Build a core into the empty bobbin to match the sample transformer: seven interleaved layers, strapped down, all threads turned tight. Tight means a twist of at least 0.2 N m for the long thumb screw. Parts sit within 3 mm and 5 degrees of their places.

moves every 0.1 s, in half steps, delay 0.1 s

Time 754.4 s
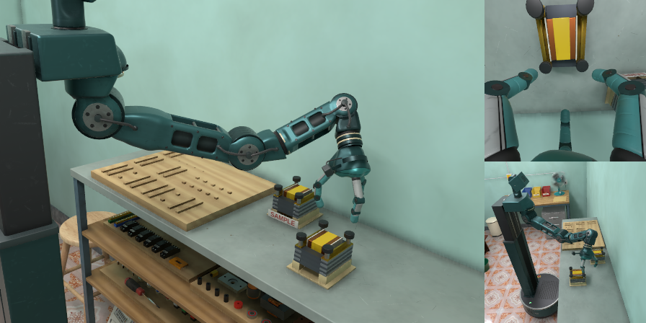C521 R565626515500600500473500596100t500441653i550529653m450529653e501593517

R479460584500450500500
R480460586500450500500
R483460580500454500500
R484464573501458501500
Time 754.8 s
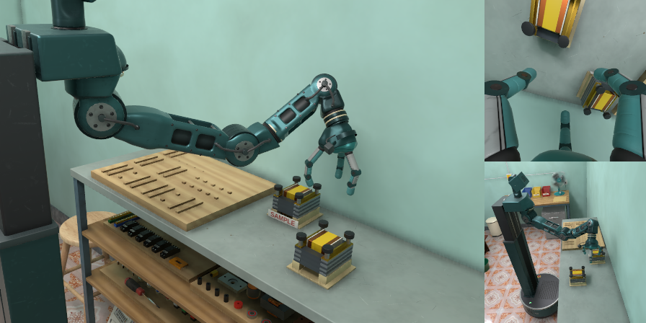C521 R561617533500600500440500580103t500440653i552530653m448530653e497594527

R486472556501468501500
R490480537500478500500
R494488521500488500500
hold
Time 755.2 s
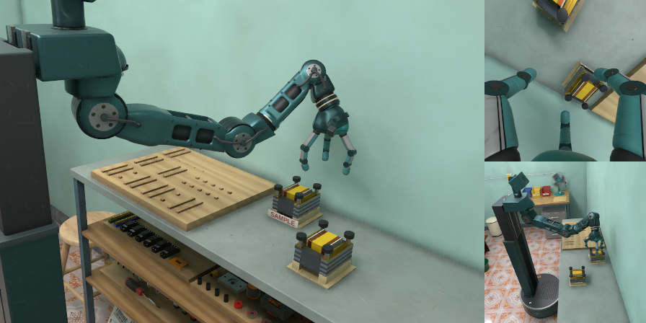C521 R558611545500600500422500562103t500440653i552530653m448530653e495592533

hold
hold
hold
hold
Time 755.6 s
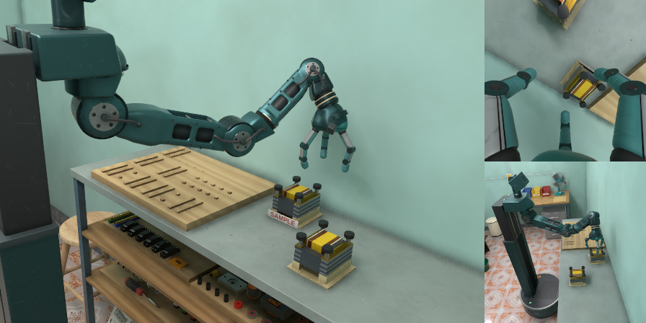C521 R558611546500600500421500561103t500440653i552530653m448530653e495591534

hold
hold
hold
hold
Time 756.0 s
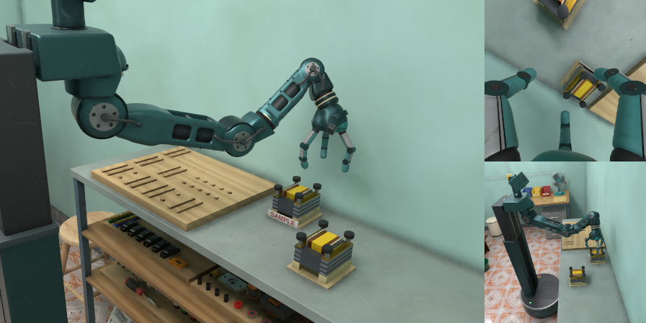C521 R558611546500600500421500561103t500440653i552530653m448530653e495591533

done
